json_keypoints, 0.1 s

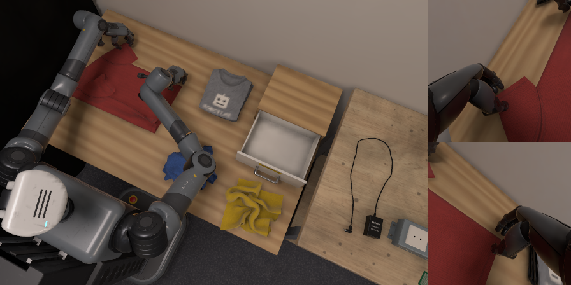R 656 43 40, -6 0 -100, 100 -1 -6, 30, tips 17 23 124, 26 70 125, 6 70 124, -15 70 121. L 736 340 38, -5 3 -100, -85 53 6, 30, tips 17 -23 124, 26 -70 125, 6 -70 125, -15 -70 121. Base. Camera 155 -386 1196, 27 13 -95, 43 -90 0
{"right": {"points": [663.0, 43.1, 159.6, 631.3, 43.5, 41.2, 681.2, 43.2, 38.4], "thumb": [16.7, 23.5, 123.5], "index": [25.6, 70.1, 124.9], "middle": [5.6, 69.9, 124.3], "ring": [-14.6, 69.9, 121.0]}, "left": {"points": [741.7, 337.3, 157.5, 714.3, 353.6, 39.1, 756.8, 327.0, 36.2], "thumb": [16.9, -23.4, 123.9], "index": [25.6, -70.1, 124.6], "middle": [5.6, -70.3, 124.7], "ring": [-14.6, -70.0, 121.3]}, "base": [0.0, 0.0, 0.000]}

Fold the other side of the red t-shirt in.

{"right": {"points": [662.9, 44.8, 140.2, 631.1, 45.3, 21.8, 681.0, 45.0, 19.0], "thumb": [16.6, 23.6, 123.5], "index": [25.7, 70.7, 124.7], "middle": [5.6, 70.7, 124.4], "ring": [-14.6, 70.7, 121.4]}, "left": {"points": [741.5, 338.4, 137.9, 714.0, 355.5, 19.6, 756.6, 328.7, 16.6], "thumb": [16.4, -23.9, 124.1], "index": [25.7, -70.1, 124.6], "middle": [5.6, -70.0, 124.9], "ring": [-14.9, -69.4, 121.2]}}
